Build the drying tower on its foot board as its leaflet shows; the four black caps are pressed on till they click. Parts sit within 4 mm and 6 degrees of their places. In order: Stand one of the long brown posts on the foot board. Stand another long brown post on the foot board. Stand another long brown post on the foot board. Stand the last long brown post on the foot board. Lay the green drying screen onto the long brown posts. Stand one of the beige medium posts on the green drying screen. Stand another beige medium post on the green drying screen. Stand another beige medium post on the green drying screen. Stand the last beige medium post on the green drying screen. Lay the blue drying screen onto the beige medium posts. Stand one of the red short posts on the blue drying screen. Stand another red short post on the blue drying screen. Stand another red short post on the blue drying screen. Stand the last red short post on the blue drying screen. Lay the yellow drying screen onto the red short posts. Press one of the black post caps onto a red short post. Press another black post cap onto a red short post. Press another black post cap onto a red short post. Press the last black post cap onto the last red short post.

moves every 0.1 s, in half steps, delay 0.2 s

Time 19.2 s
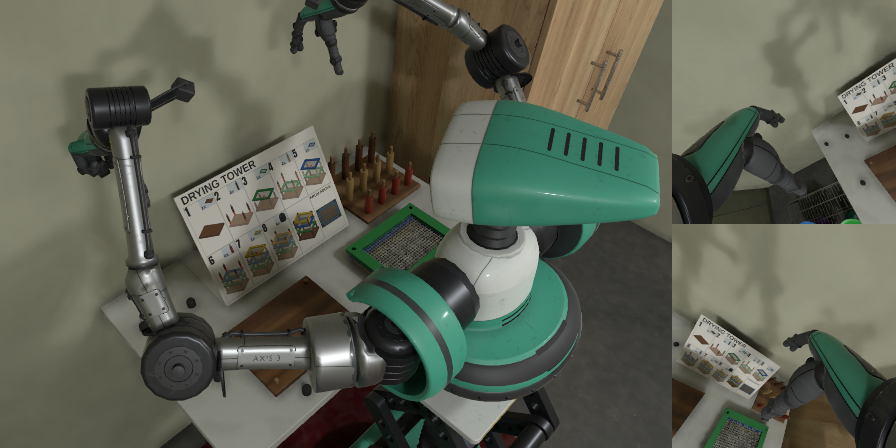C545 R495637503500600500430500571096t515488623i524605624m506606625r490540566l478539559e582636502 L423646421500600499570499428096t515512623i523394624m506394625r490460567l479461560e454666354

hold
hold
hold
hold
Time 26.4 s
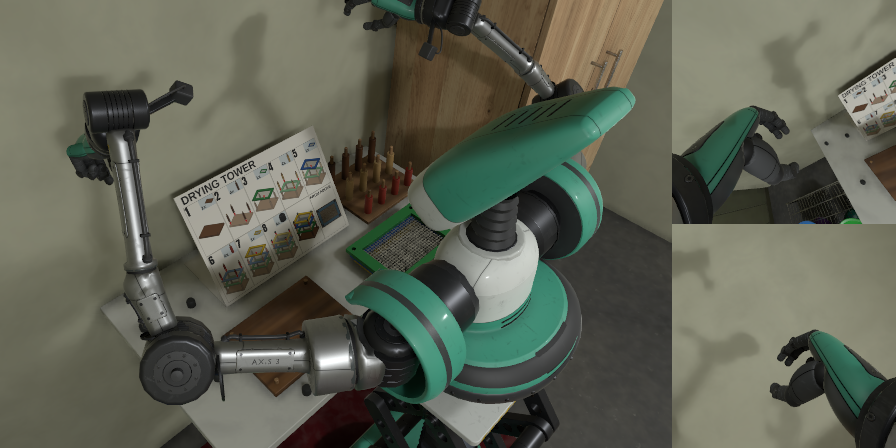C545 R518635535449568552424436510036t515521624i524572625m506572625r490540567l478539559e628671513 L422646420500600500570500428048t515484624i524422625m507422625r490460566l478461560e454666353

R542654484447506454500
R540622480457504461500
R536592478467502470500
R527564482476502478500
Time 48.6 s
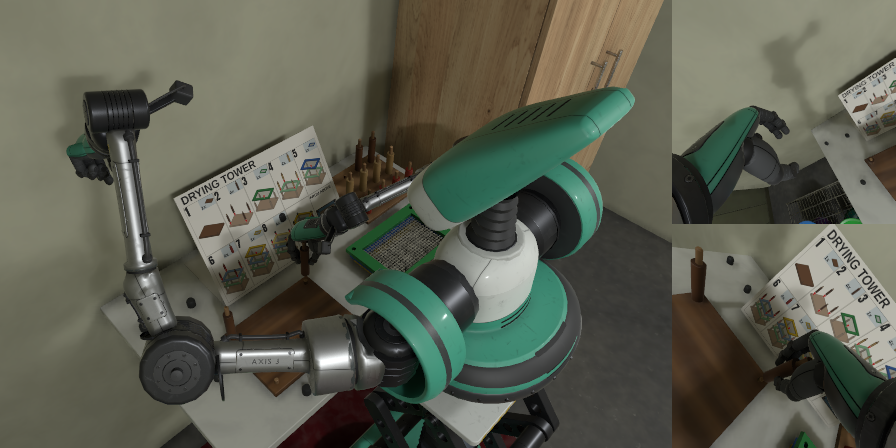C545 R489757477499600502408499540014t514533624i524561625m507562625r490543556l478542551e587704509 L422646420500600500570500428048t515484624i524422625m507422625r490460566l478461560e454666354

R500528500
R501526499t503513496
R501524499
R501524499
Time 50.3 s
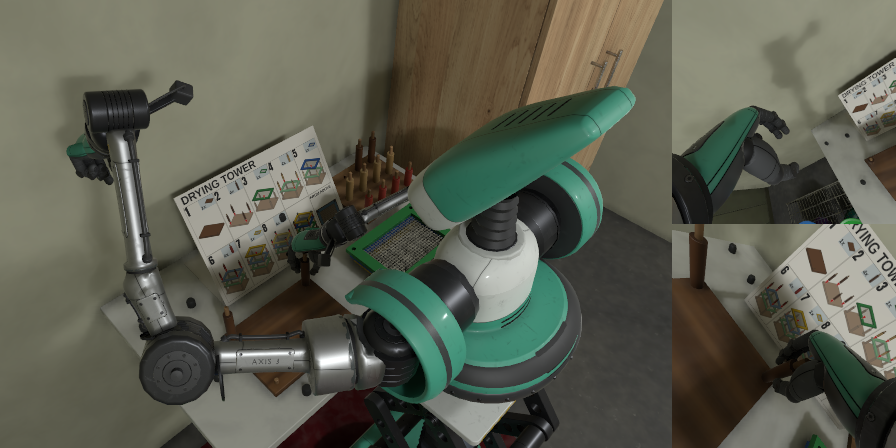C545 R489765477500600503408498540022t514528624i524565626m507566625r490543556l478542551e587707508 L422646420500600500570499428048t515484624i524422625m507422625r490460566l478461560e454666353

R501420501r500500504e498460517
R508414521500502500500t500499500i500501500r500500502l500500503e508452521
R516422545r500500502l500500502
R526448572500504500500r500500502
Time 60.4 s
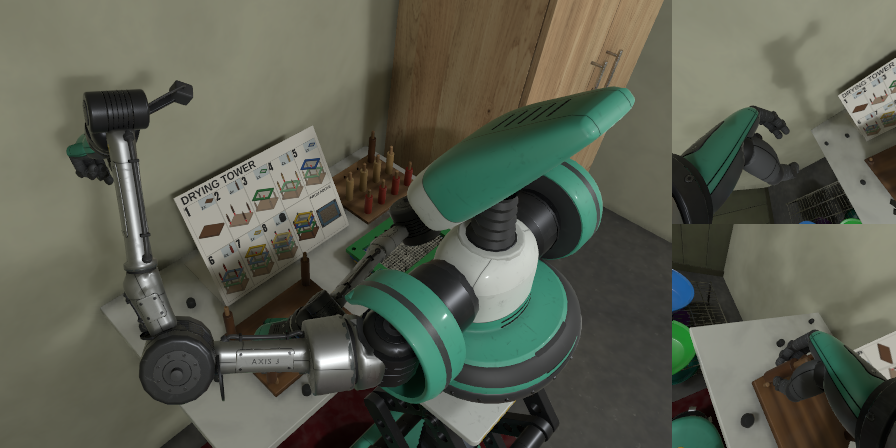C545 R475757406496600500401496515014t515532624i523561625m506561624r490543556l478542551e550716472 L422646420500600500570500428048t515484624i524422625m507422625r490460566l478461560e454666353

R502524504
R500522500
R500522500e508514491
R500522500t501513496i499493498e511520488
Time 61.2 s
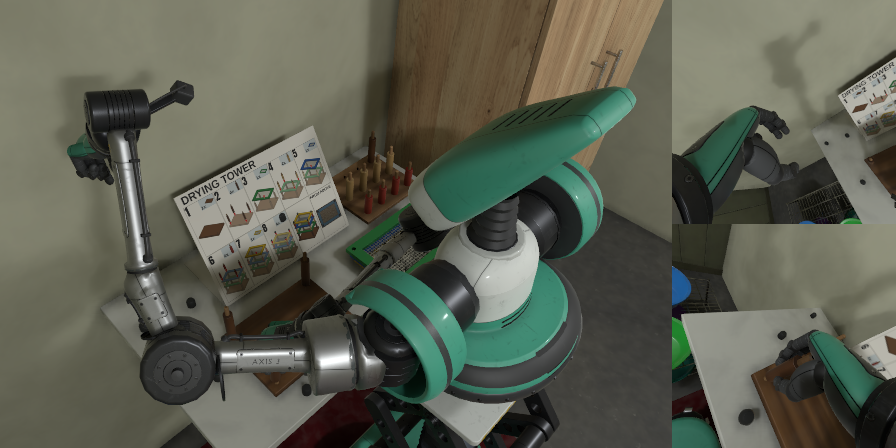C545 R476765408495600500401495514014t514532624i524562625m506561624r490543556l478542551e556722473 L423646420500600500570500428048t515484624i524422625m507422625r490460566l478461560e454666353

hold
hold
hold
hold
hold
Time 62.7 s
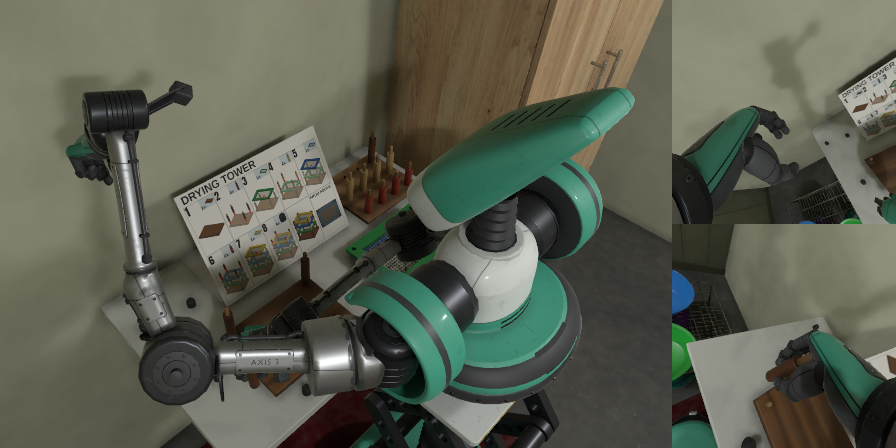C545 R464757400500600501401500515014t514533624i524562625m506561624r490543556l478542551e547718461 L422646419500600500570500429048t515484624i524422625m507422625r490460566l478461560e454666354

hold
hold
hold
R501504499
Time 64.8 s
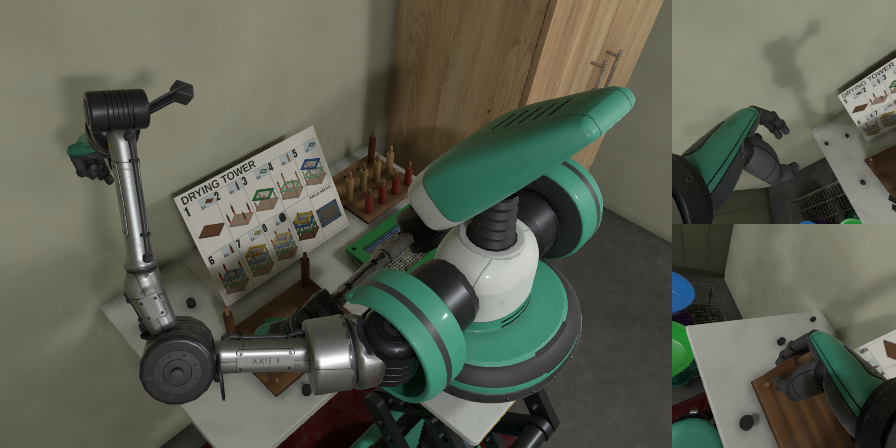C545 R474761407496600497401497515014t514533624i523562626m506561624r490543556l478542551e555722471 L423646420500600500570500428048t515484624i524422625m507422625r490460566l478461560e454666353

R499524501
R500522500
R501524501
R500520500
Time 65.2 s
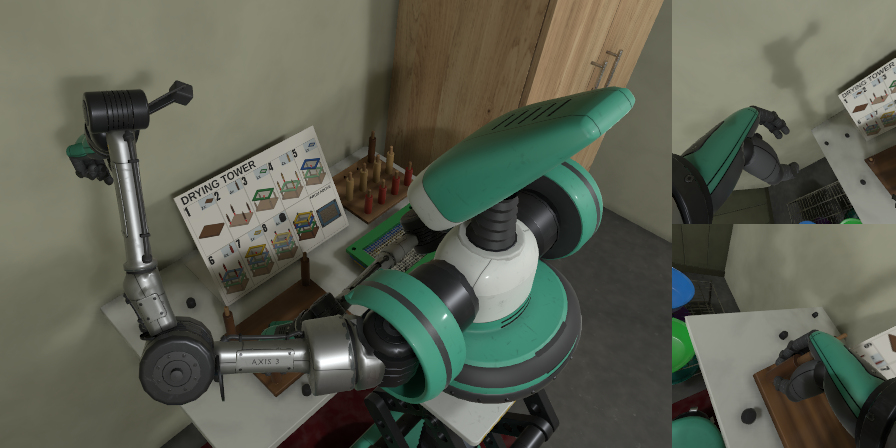C545 R476765408496600497401497514014t514533624i523562626m506561624r490543556l478542551e557724472 L422646420500600500570500428048t515484624i524422625m507422625r490460566l478461560e454666353

hold
hold
hold
R501502499t501507498i499495498m500498499
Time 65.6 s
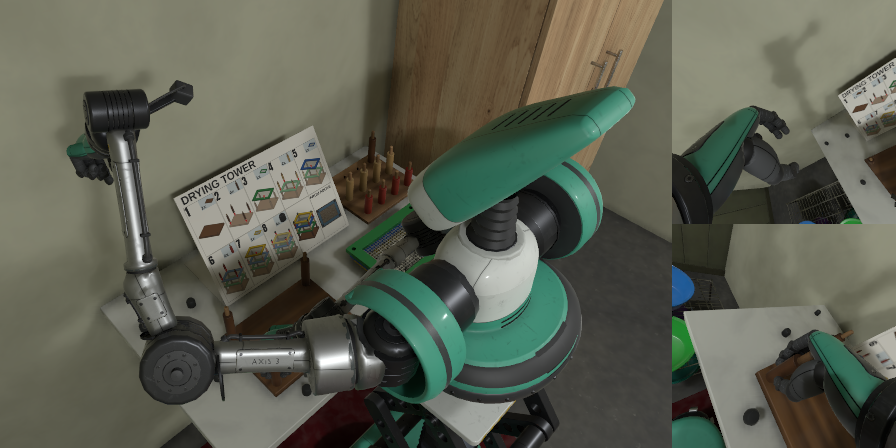C545 R476768408496600497401497514014t514533624i523562626m506561624r490543556l478542551e558725472 L422646420500600500570500428048t515484624i524422625m507422625r490460566l478461560e454666353

Rt500501500i500499500m500499500
R500500500t500499500i500501500m500501500
Rt500499500i500502500m500502500
Rt500498500i500502500m500503500
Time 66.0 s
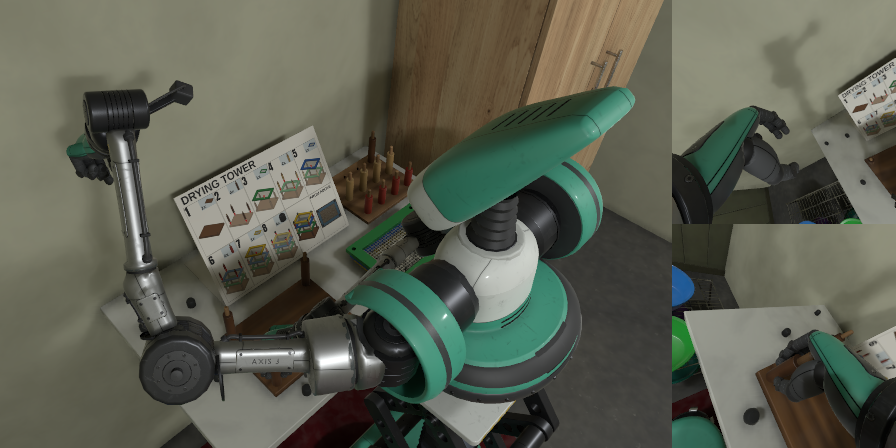C545 R476768408496600497401497515016t514532624i524563626m505562624r490543556l478542551e558725472 L422646420500600500570499428048t515484624i524422625m507422625r490460566l478461560e454666353

R501496499t500498500i500503500m500503500
R501482499t501492500i500508500m500508500r500499502l500499501e492488506
R500462500r500498506l501498505e486482509
R500436500m501505501r500499504l501497505e483478509
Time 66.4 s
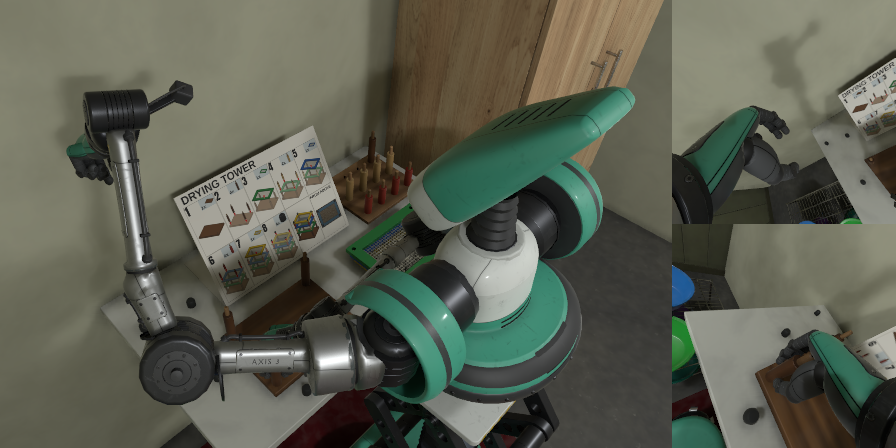C545 R476767408496600497401497515022t514529624i524566626m505565624r490543556l478542551e558725472 L422646420500600500570499428048t515484624i524422625m507422625r490460566l478461560e454666353

R501416501t501497501l501498505e479470511
R506406511500502500500r500498503l500500503e476458521
R511410529500504500500t500499500r500498504l500500503e484460529
R523442561501510499500e512478543
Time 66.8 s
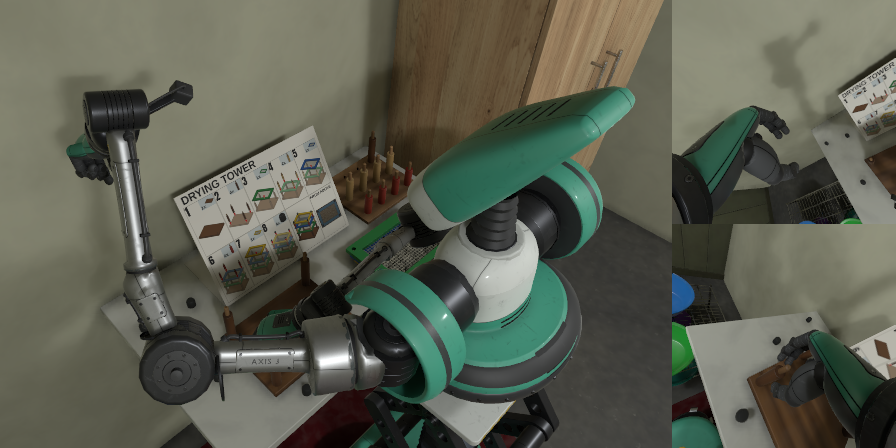C545 R476755408496600497401496515035t515522624i524572626m506572625r490541561l479539556e555720474 L422646420500600500570499428048t515484624i524422625m507422625r490460566l478461560e454666353

R533474589500514497500r500500502e539492555
R536494603500516497500e555498561
R538500604501516499500r500501501e562498559
R538502604501518499500e565496556
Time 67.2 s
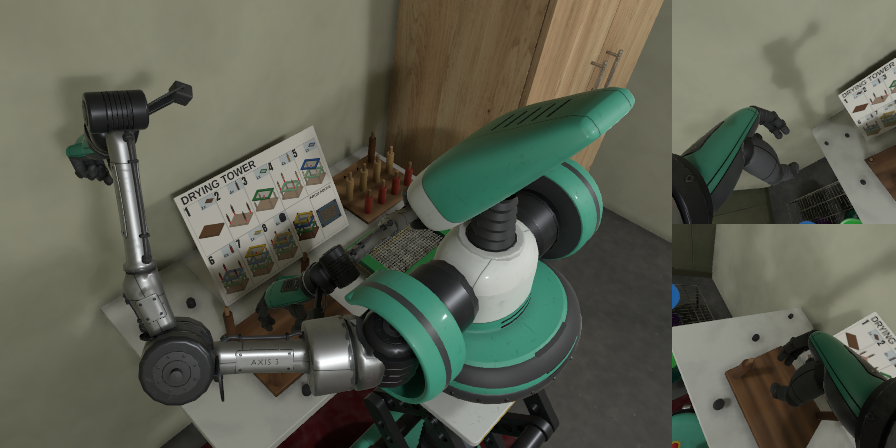C545 R480742422496600497403497522036t515521624i524572626m506572625r490539565l478539559e557716483 L422646420500600500570500428048t515484624i524422625m507422625r490460566l478461560e454666353

R538502604501518499500l500500501e566494552
R538502604500516497500e569490549
R536502603500516497500
R535500605500516500500m500501500
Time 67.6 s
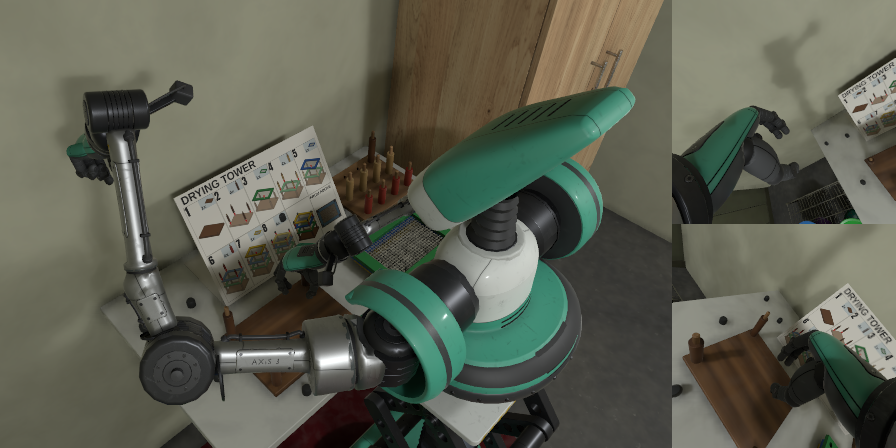C545 R487742445496600498406497534036t515521624i524572626m506572625r490540566l478539560e570715495 L422646420500600500570500428048t515484624i524422625m507422625r490460566l478461560e454666353

R536500603500516500500
R538500604501518499500
R536500603501518499500e566474528
R536502603501516499500
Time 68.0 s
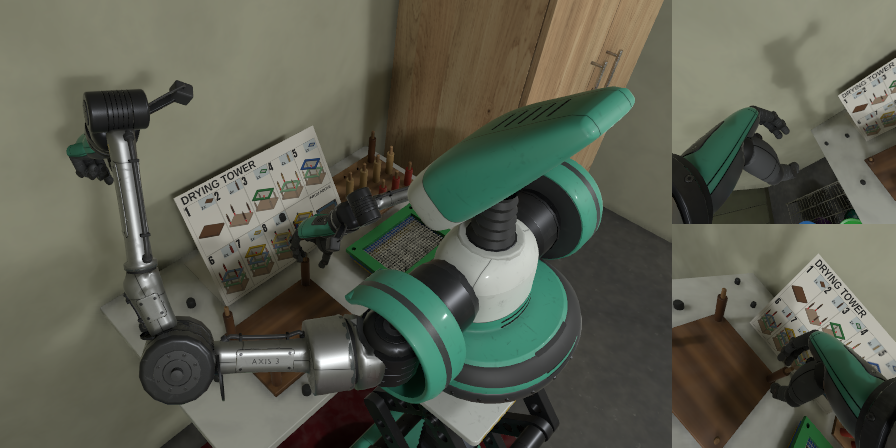C545 R494741467497600498411498545037t515521624i524572626m506573625r490540566l478539560e585713504 L422646420500600500570500428048t515484624i524422625m507422625r490460566l478461560e454666353

R536500603501516499500
R538500604500516500500
R538500604500518500500
R538502604501518499500
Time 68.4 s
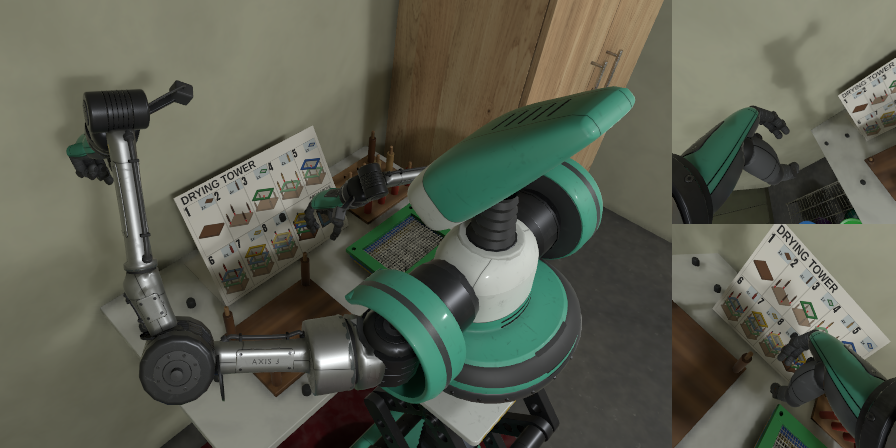C545 R500741489497600499417498555037t515521624i524572626m506573625r490540566l478539560e599709509 L422646420500600500570500428048t515484624i524422625m507422625r490460566l478461560e454666353

R536500603501516499500
R536500603500516500500e540470507
R536500603500516500500
R538500604501516499500
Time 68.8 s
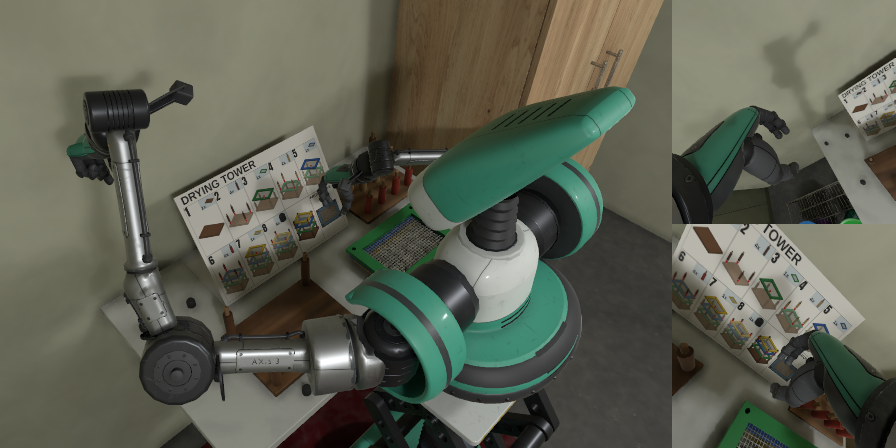C545 R507741512498600499424499565037t515521624i524572626m506573625r490540566l478539560e610705511 L422646420500600500570500428048t515484624i524422625m507422625r490460566l478461560e454666353

R538500604501518499500
R536500603500518500500
R536500603500516500500
R536500606500516500500
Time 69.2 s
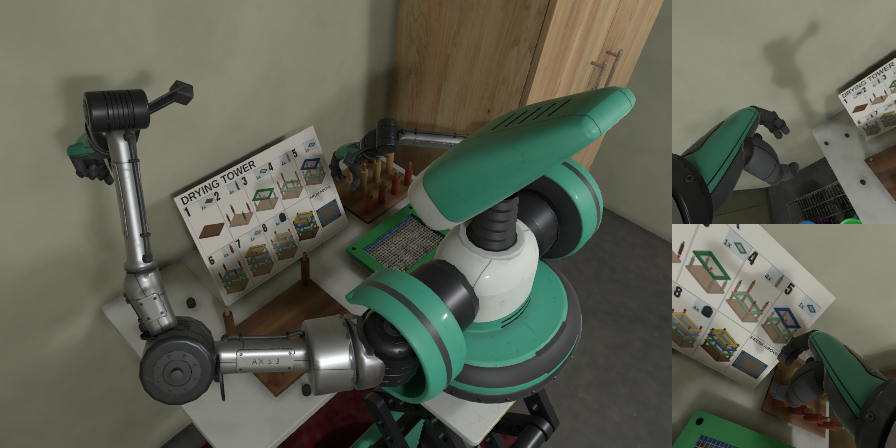C545 R514741534499600499432499574037t515521624i524572626m506573625r490540566l478539560e617700512 L422646420500600500570500428048t515484624i524422625m507422625r490460566l478461560e454666353

R536500606501518499500
R536498603503518500500
R536498603503516500500e490486508
R538500604503516500500e483486509
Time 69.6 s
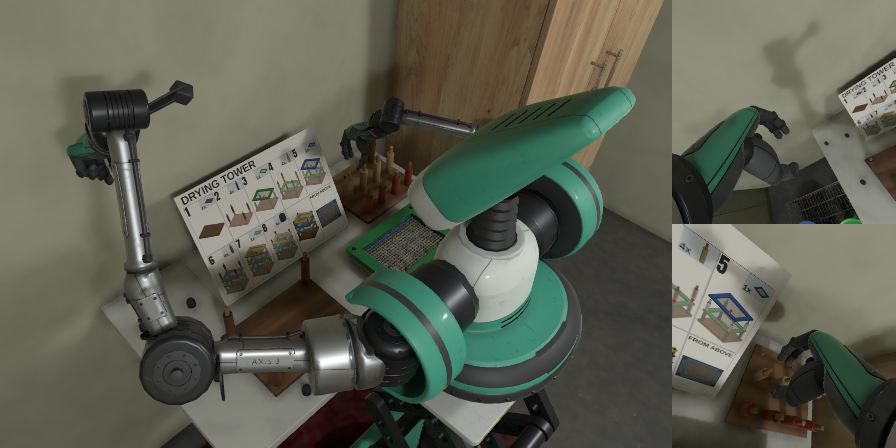C545 R520740553499600499440500580037t515521624i524572626m506573625r490540566l478539560e618698512 L422646420500600500570500428048t515484624i524422625m507422625r490460566l478461560e454666353

R538500604501518499500e473490508
R536500603500518500500e465492509
R535500605501516501500
R533504600503516500500
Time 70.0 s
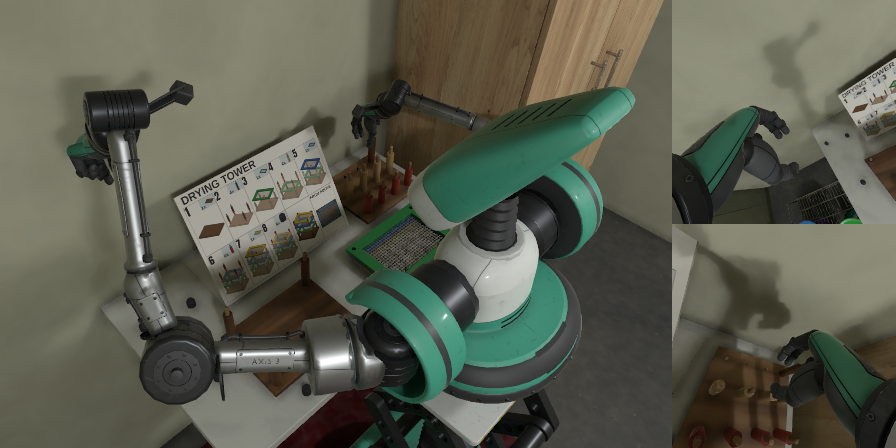C545 R528740578500600499452501588037t515521624i524572626m506573625r490540566l478539560e614696513 L422646420500600500570500428048t515484624i524422625m507422625r490460566l478461560e454666353

R530508589503514500500
R521520563503510500500
R513530536503506500500
R505524515
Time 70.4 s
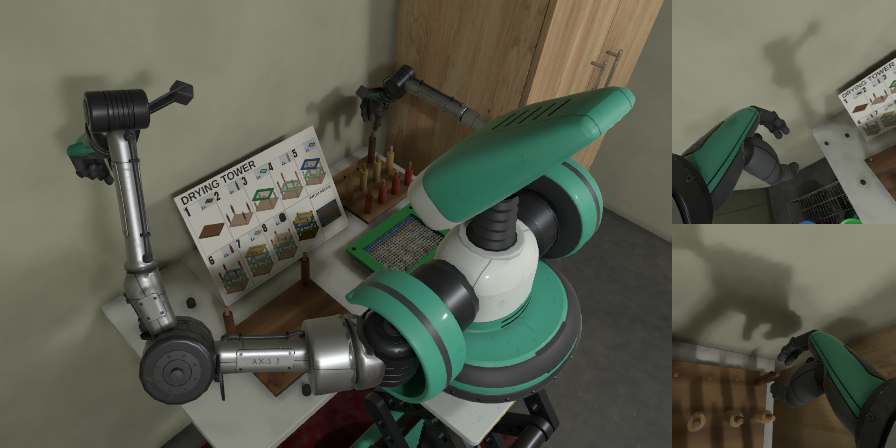C545 R534741598499600499461501592037t515521624i524572626m506573625r490540566l478539560e604695514 L422646420500600500570500428048t515484624i524422625m507422625r490460566l478461560e454666353

R499512504501502499500
hold
hold
hold
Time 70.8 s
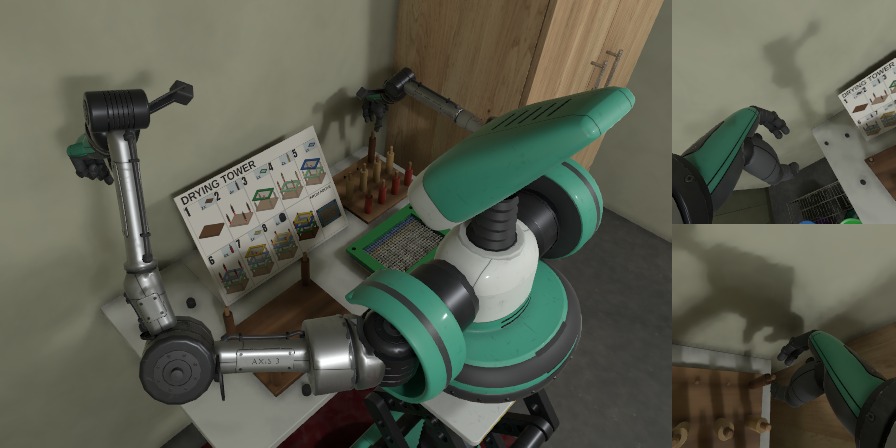C545 R534745601500600500463500593037t515521624i524572626m506573625r490540566l478539560e599695514 L422646420500600500570500428048t515484624i524422625m507422625r490460566l478461560e454666353

hold
R504520498
R506540497
R506556497
R501564499
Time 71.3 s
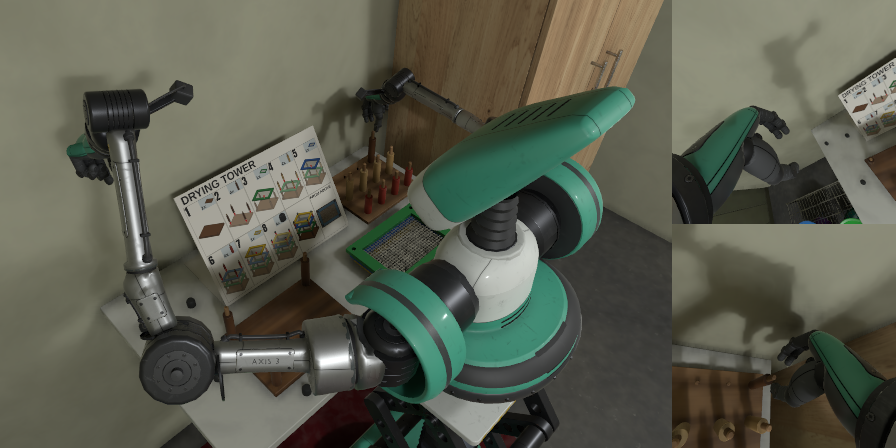C545 R534745601500600500463500593037t515521624i524572626m506573625r490540566l478539560e599696514 L422646420500600500570500428048t515484624i524422625m507422625r490460566l478461560e454666353

R500568500
R500566500501500501500
R500558500
R500548500
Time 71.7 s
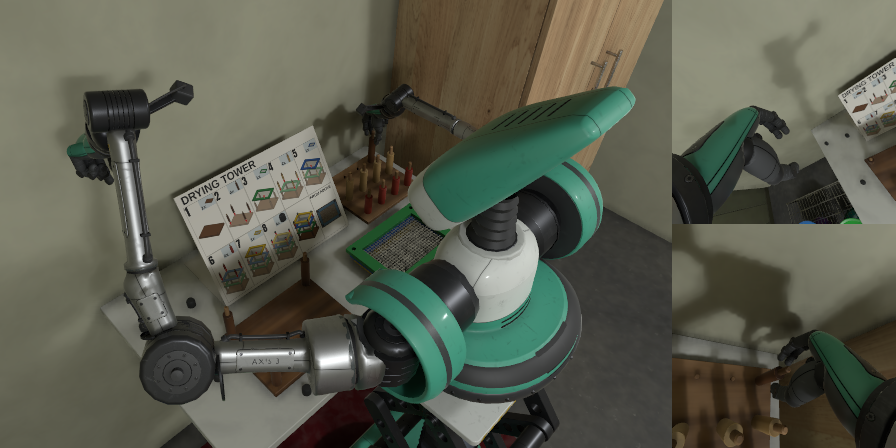C545 R535759601500600500463500593037t515521624i524572626m506573625r490540566l478539560e597700512 L422646420500600500570500428048t515484624i524422625m507422625r490460566l478461560e454666353

R500528500
R500512500
R500502500
hold
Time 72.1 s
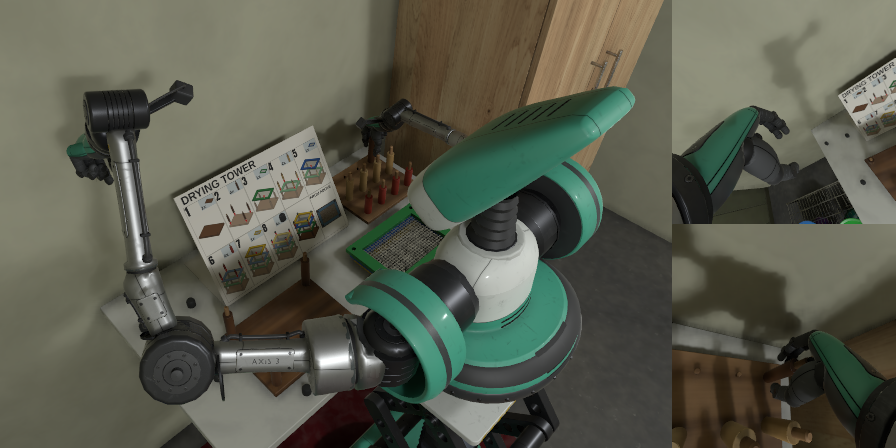C545 R535768601500600500463500593037t515521624i524572626m506573625r490540566l478539560e593703511 L422646420500600500570500428048t515484624i524422625m507422625r490460566l478461560e454666353

Rt500502500i500496500m500497500
Rt500508500i500491500m500491500
Rt500511500i500488500m500488500
Rt500510500i500494500m500494500
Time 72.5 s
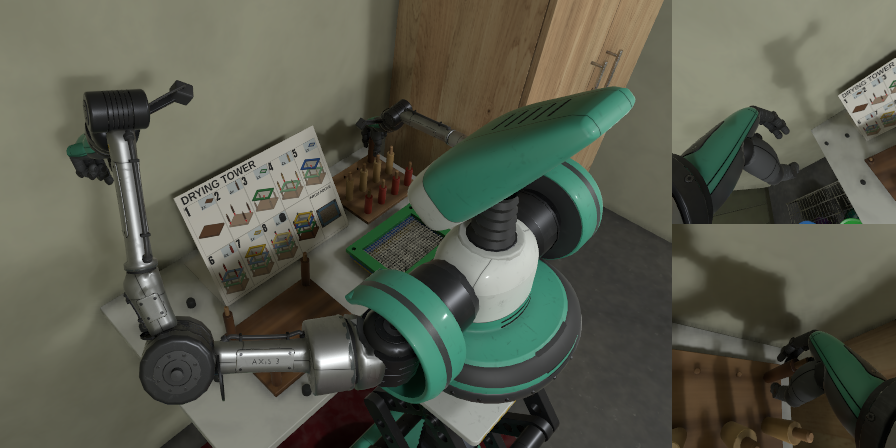C545 R535768601500600500463500593033t515522624i524570626m506571625r490540566l478539560e593703511 L422646420500600500570500428048t515484624i524422625m507422625r490460566l478461560e454666353

Rt500503500i500495499m500495499
Rm500497499
Rt501506498i499494498m500495498r500500498l501500498
Rt502514495i499493498m499494497r500500497
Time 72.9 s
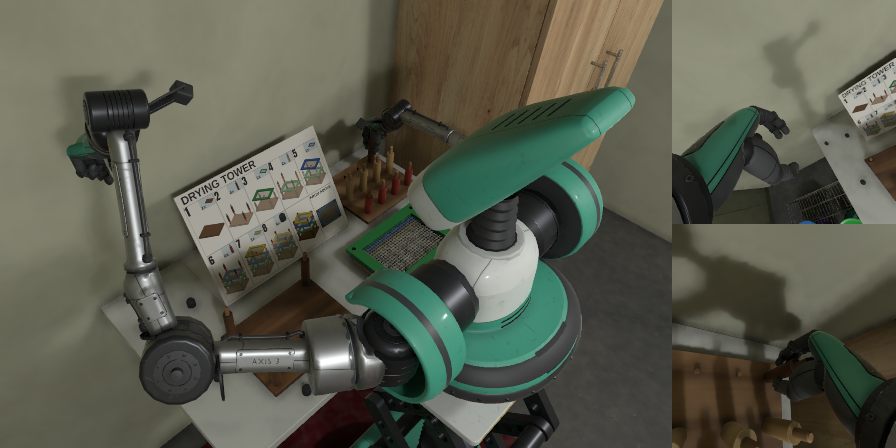C545 R535768601500600500463500593017t515530625i524561626m507562626r490540566l478539560e593703511 L422646420500600500570500428048t515484624i524422625m507422625r490460566l478461560e454666353

R500498500t502515495m499493497r500500497l501500497
R501480499t502515495i499492498m499492497r500500497
R500460494t501514496r500500497l501500497
R498438479500496500500r500500497e553480510
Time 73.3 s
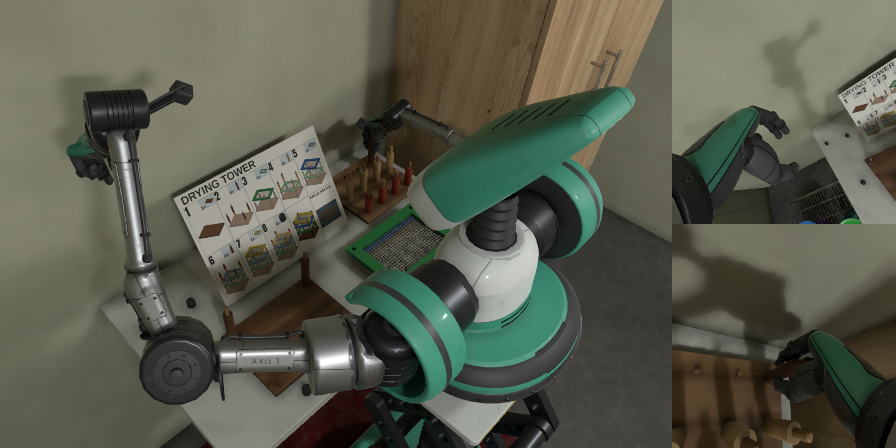C545 R535768601500600500463500593014t515531624i524560625m506561625r490540563l479539557e594703511 L422646420500600500570499428048t515484624i524422625m507422625r490460566l478461560e454666353

R495426458500492500500r500500497l500500498e571476511
R493422437500490500500r500501497l500500498
R491428421497488500500
R489432414497486500500l500501498
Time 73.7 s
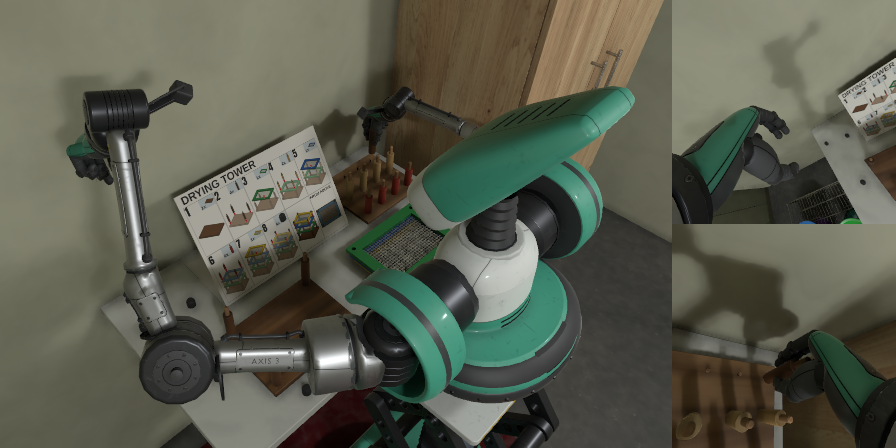C545 R535754595500600501460499592014t515531624i524559625m506561625r490540559l479539554e604700513 L422646420500600500570499428048t515484624i524422625m507422625r490460566l478461560e454666353

R489440409497484500500r499501498
R487456402499484499500
R485476395499482499500
R483496390497482500500r500502499l500501499
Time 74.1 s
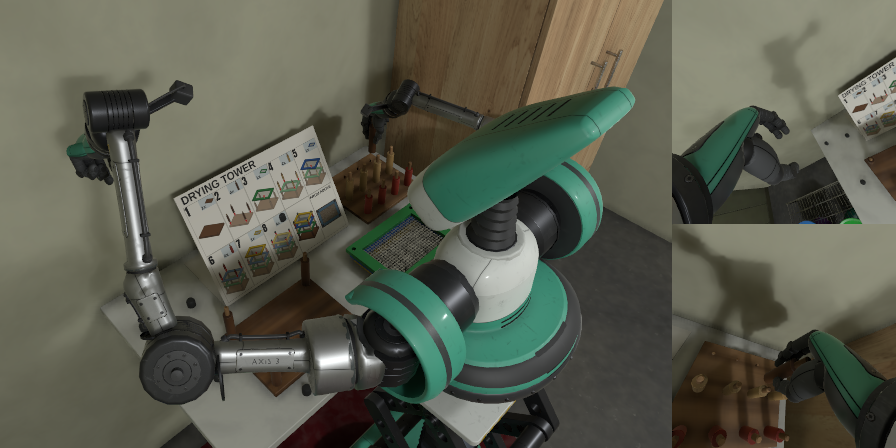C545 R533740577499600501451499587014t515531624i524559625m506561625r490541557l479540552e618696513 L422646420500600500570499428048t515484624i524422625m507422625r490460566l478461560e454666354

R485510389497482500500
R485518389497482500500
R485520389499482499500
R485522389499482499500
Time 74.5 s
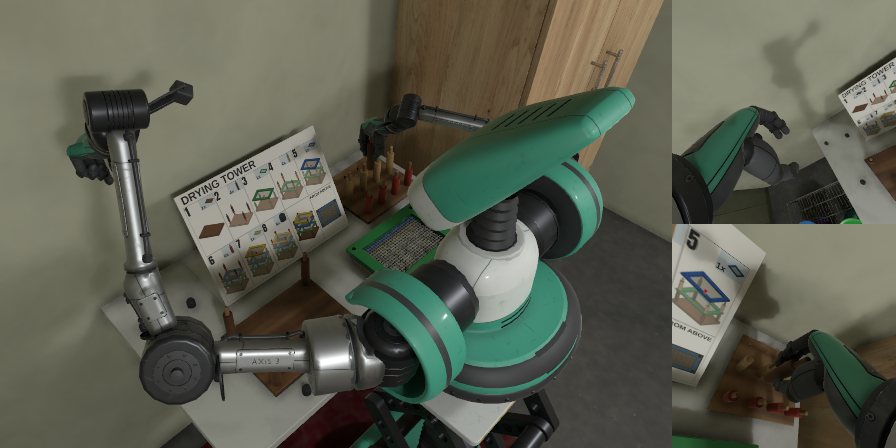C545 R531739555499600501441499581014t515531624i524559625m506561625r490543556l478541551e627695511 L422646420500600500570499428048t515484624i524422625m507422625r490460566l478461560e454666354

R483522390499482499500e513496495
R485522392497482500500
R485520392497482500500
R486524390499482499500
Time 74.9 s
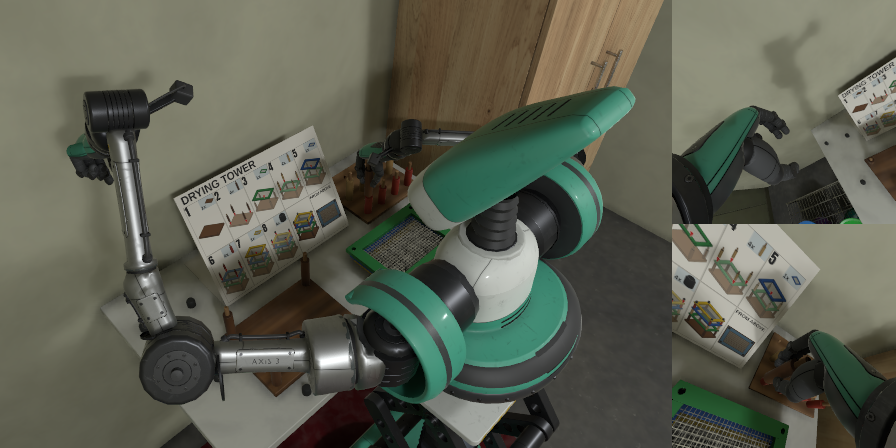C545 R528743532500600501431499573014t515531624i524559625m506561625r490543556l478541551e631695509 L422646420500600500570499428048t515484624i524422625m507422625r490460566l478461560e454666353

R485520392500482500500
R485522392499482499500
R482520392499482499500
R484520393500482500500
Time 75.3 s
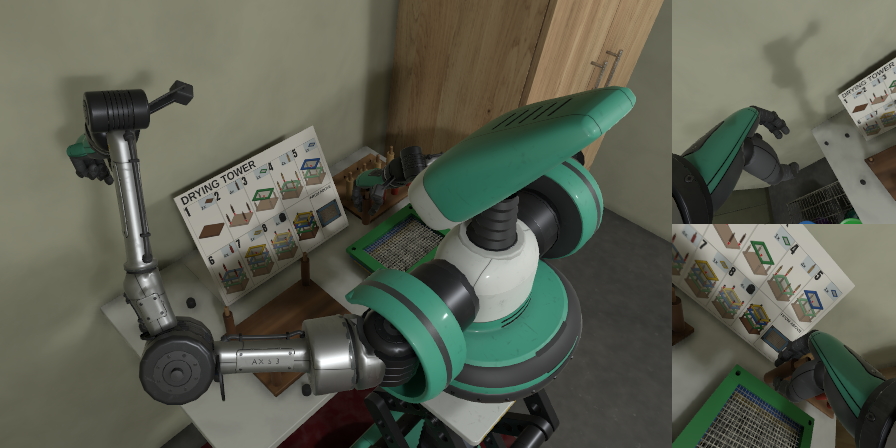C545 R526747509500600501423499563014t515531624i524559625m506561625r490543556l478541551e631698508 L422646420500600500570499428048t515484624i524422625m507422625r490460566l478461560e454666353

R485520392500482500500
R485522392497482500500e462536498
R486520393497482500500
R487520399500484500500
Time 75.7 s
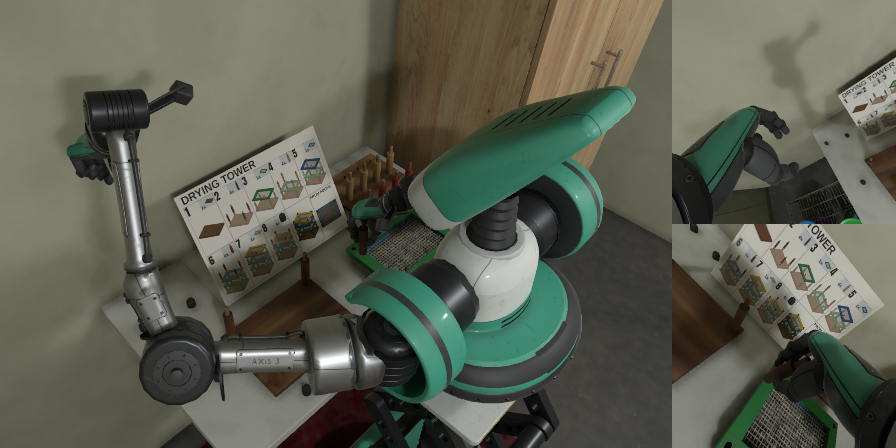C545 R524750489500600501416499554014t515531624i524559625m506561625r490543556l478541551e625705507 L422646420500600500570499428048t515484624i524422625m507422625r490460566l478461560e454666353

R487518404500484500500
R489516423500488500500i498492497m501494498
R492510444500490500500
R496506469
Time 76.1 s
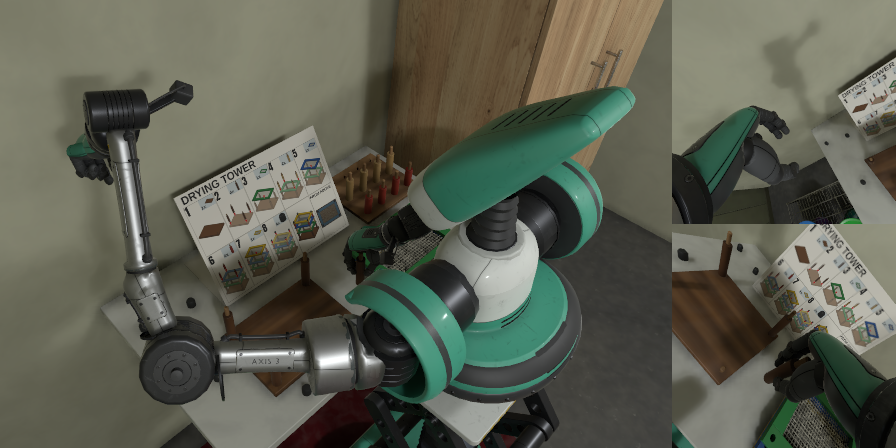C545 R521754466500600500409500542014t515531624i524559625m506561625r490543556l478541551e616714504 L422646420500600500570499428048t515484624i524422625m507422625r490460566l478461560e454666353

R499504489t501512497i498493498m500494498
Rt501510497i498494498m500495498
hold
Ri499494498
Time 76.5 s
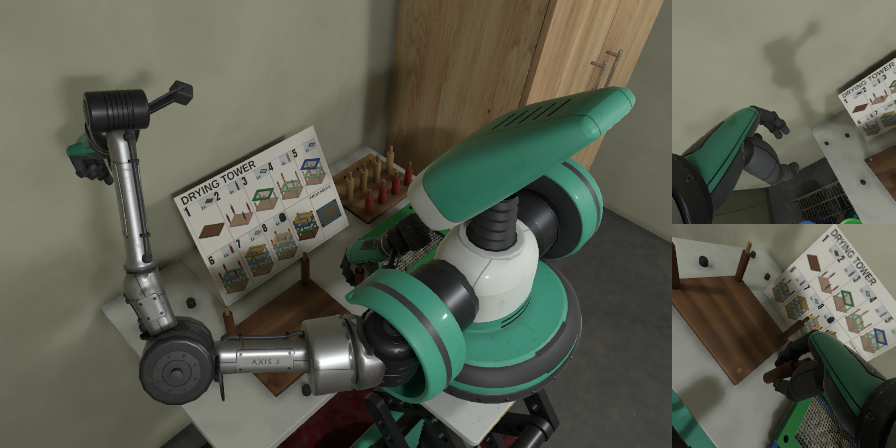C545 R521755460500600500408500540015t514531624i524559625m507561626r490543556l478541551e611718502 L422646420500600500570500428048t515484624i524422625m507422625r490460566l478461560e454666353

Rt502510497
R495504490
R490508475
R484512461
R479512451e451524485
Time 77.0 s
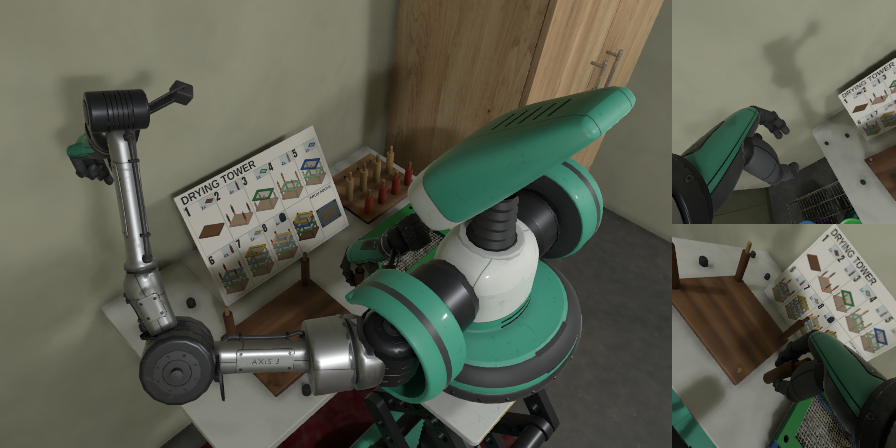C545 R521755460500600500408500540015t515530624i524559625m507561625r490543556l478541551e611719502 L422646420500600500570500428048t515484624i524422625m507422625r490460566l478461560e454666353

R481516456
R486522468
R493526480
R497524492
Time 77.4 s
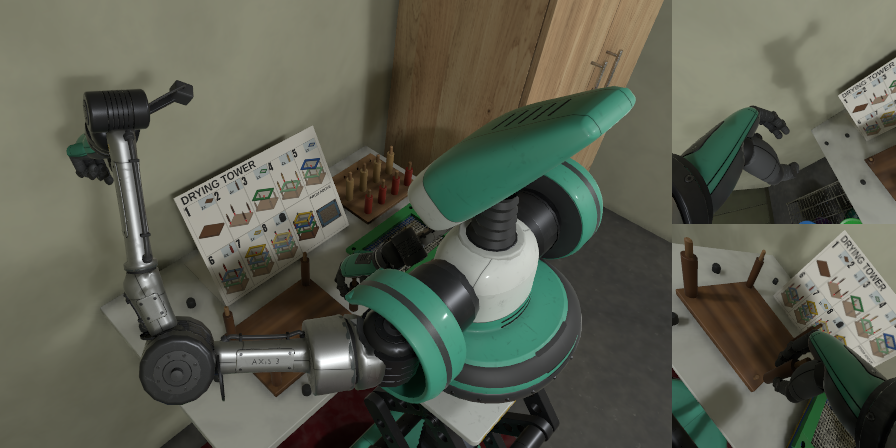C545 R517757451500600500408500540015t515530624i524559625m507561625r490543556l478541551e603724499 L422646420500600500570500429048t515484624i524422625m507422625r490460566l478461560e454666353

R501524499
R500522500
R501522499
R500522500
